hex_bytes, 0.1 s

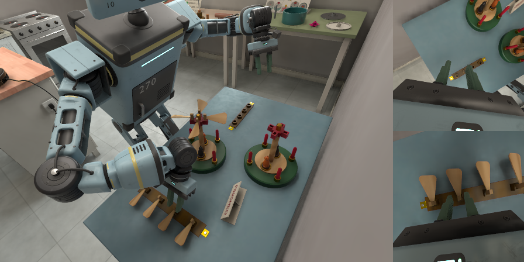R -141 643 310, -25 90 -34, -81 0 59, 27. L 249 458 811, 9 91 -41, -97 0 -22, 36. Base. Camera 700, -7 70 71, 99 10 0

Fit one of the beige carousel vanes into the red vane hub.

7F07FB82F800800800C12800800800800800800AC3800800800
